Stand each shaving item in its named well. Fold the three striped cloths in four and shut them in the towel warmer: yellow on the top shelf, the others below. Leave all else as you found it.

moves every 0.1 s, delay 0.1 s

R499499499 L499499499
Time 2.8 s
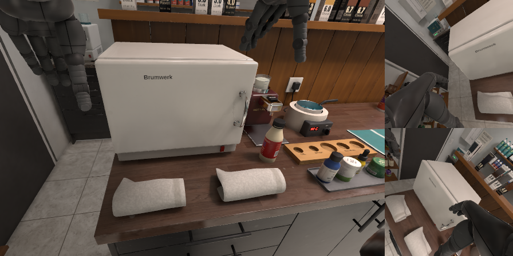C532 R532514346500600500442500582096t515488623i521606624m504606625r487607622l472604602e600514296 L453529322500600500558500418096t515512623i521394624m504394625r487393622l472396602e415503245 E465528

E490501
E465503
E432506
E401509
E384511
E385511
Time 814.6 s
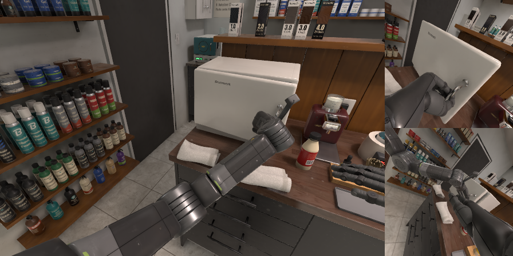C532 R590593312480594529447465578030t556604574i527643597m504653602r482644597l460623585e627541206 L572588401573545551556503417000t516460623i522451624m505446625r488446620l473450610e487598320 E526531

L502498503e501491504
L501498502500499499500i499510496e500492504
L501498502e500493504
L501498503e501492504
L502498503500499499500i500511495m500507497e502491503
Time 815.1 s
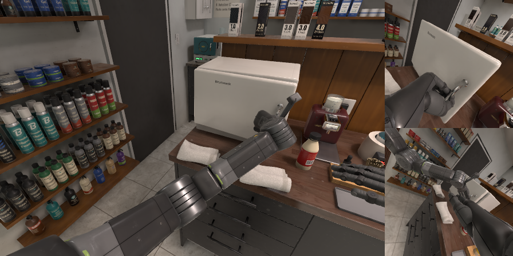C532 R590593312481594529447465578030t556604574i527643597m504653602r482644597l460623585e627541206 L574588403572545552558502418000t515460623i520450624m505447625r488446620l473450610e488594322 E526531

L502498503t501480492r501505498e502491503
L502498503e502491503
L501498502e502492503
L501498502500499499500t500479491m500507496r500504498e502491502
L501498502e503492502
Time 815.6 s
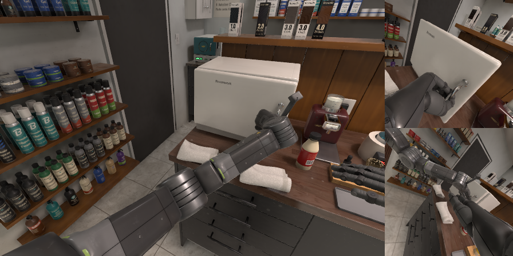C532 R590593312481594529447465578030t556604574i527643597m504653602r482644597l460623585e627541206 L575588405572545553559502419000t515460623i522451624m504447625r488446620l473450610e488590324 E526531

L501498502t501479491e503492503
L501498503e503491503
L501498503500499500500r501503499e504490501
L501498503e505490501
L501498502e505490501
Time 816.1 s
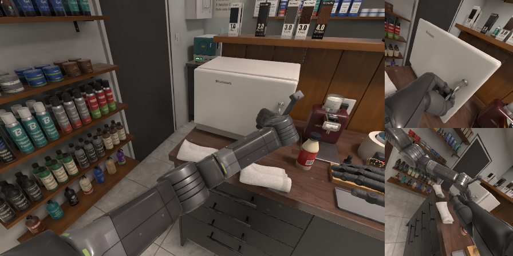C532 R590593312481594529447465578030t556604574i527643597m504653602r482644597l460623585e627541206 L577588407571544554560502420000t515460623i522451624m504447625r487446620l473450610e489586325 E526531

L501498502499499499500i497511495e504490500
L501498502e505490500
L501498502500499499500e505491500
L501498503t502480492i500512494e506491499
L501499503500499500500e506491498
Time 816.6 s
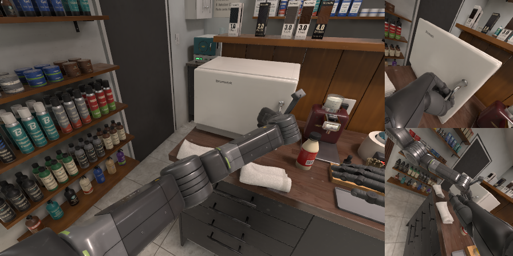C532 R590593312481594529447465578030t556604574i527643597m504653602r482644597l460623585e627541206 L578588409570544556561502421000t514460623i519451624m504447625r488445620l473450610e491581325 E526531

L501499504m500506498e507490498
L502499504m500504499e507490498
L502499505500499499500t504478490i500509496m500503499r500500501l500501500e507490496
L501500504t505478490e508491497
L500499504r500501500e508490497
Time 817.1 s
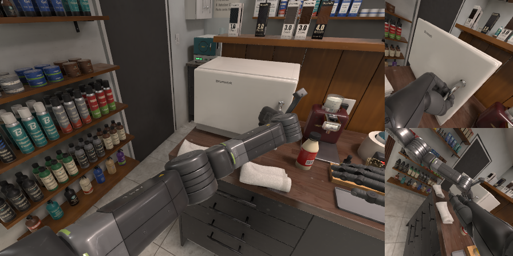C532 R590593313480594529447465578030t556604574i527643597m504653602r482644597l460623585e627541207 L580588411570544557562502422000t513458623i520451624m504451624r488445620l473450610e494576325 E526531

L498499504500499500500t503485494i499508497m501502499e507490497
L498498503t503490497i499505498m500501500
L499498503500499500500t503487495i499507497m500502499
L500499503t503484493i499508496
Lt504481492i499509496m501503498l501501499
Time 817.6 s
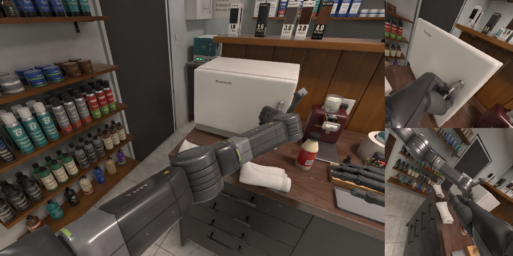C532 R590593313481594529447465578030t556604574i527643597m504653602r482644597l460623585e627541207 L580588413569544558564502423000t514458623i521451624m504450624r488445621l471451610e497573324 E526531

Lt504479491i498510496m501504498r500501500
L499499502
hold
Lt505478490r500501500
Lm500504498
L499499501t504486494i500503498m500498500r500496501l501496501
L499499499t503507500i501487501m499487501r500486502l499484502e499496502
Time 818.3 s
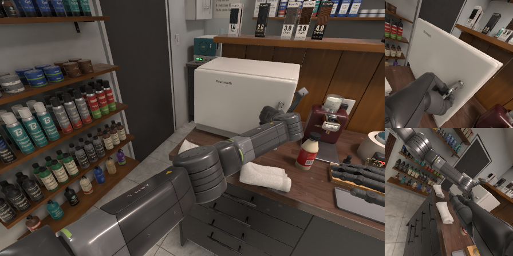C532 R590593313481594529447465578030t556604574i527643597m504653602r482644597l460623585e627541208 L581588413569544558564502423000t513458623i520452624m505451624r488447621l470451609e498572323 E526531

L499499497t502525502i501469503m500476502r500475501l501472501e497496504
L498498497t502529502i501474502m500473501l503472499e497497504
L498498497i501474502r500487499l503483499e498498502
L497498499t500509500i501471501r500495499l502492499e499497501
Li501471500
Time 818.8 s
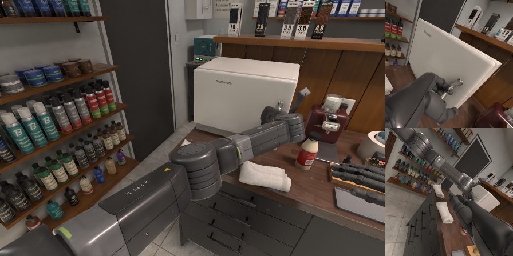C532 R590593313480594529447465578030t556604574i527643597m504653602r482644597l460623585e627541208 L581587411569544558563502423040t515484625i520436624m504422625r488422622l472420610e496571325 E526531

L497499502i501473499r500499500
Li502475499
L496500505i502477500
Li503478500
hold
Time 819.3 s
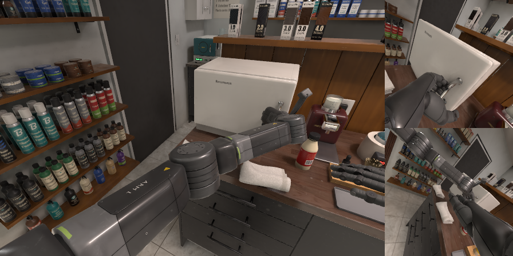C532 R590593313481594529447465578030t556604574i527643597m504653602r482644597l460623585e627541208 L582587410569544558563502423051t515487625i520421623m504420625r488419621l472417610e496571326 E526531

hold
Li504479500
hold
Li504479500
hold
Li505479500
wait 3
L492497505t500504500i505474497m500496500r500496500l500496500
